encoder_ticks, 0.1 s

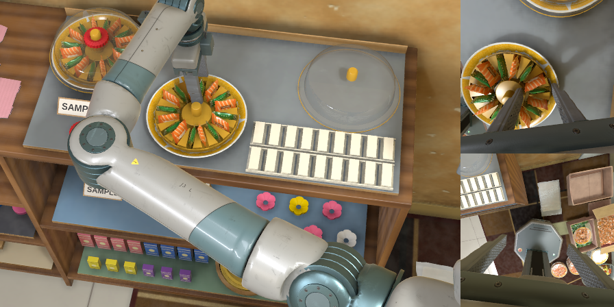R joints 114 5 -67 110 -59 103 -66, 356 65 1145, 0 0 -100, 0 -100 0, 128. L joints -37 91 39 88 95 -90 108, 452 692 888, 3 -8 -100, 94 34 0, 60. Torso joints 610. Base. Camera -352 167 2213, 44 25 -86, 47 -88 -1
3341,2106,1280,3305,1381,3216,1294,128,1624,3079,2497,3048,3129,1019,3279,60,610,0,0,2048

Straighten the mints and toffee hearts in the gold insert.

3341,2105,1280,3305,1381,3216,1294,128,1625,3078,2497,3047,3129,1017,3277,57,609,0,0,2048
